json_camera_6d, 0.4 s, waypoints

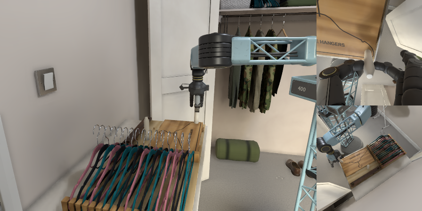R 229 25 1342, 3 94 35, 13 -35 93, 20, tips 0 -24 157, 30 95 176, 0 20 159, -30 95 176. Base. Camera 541, -1 -96 -30
{"arm": {"position": [0.229, 0.025, 1.342], "rotation": [-0.991, -0.016, 0.135, 0.132, -0.347, 0.929], "gripper": 0.020, "thumb": [0.000, -0.024, 0.157], "index": [0.030, 0.095, 0.176], "middle": [0.000, 0.020, 0.159], "ring": [-0.030, 0.095, 0.176]}, "base": [0.000, 0.000, 0.000]}

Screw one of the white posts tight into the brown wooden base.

{"arm": {"position": [0.233, 0.023, 1.342], "rotation": [-0.708, -0.189, 0.681, 0.704, -0.270, 0.657], "gripper": 0.005, "thumb": [0.000, -0.011, 0.151], "index": [0.030, 0.095, 0.176], "middle": [0.000, 0.002, 0.149], "ring": [-0.030, 0.095, 0.176]}, "base": [0.000, 0.000, 0.000]}
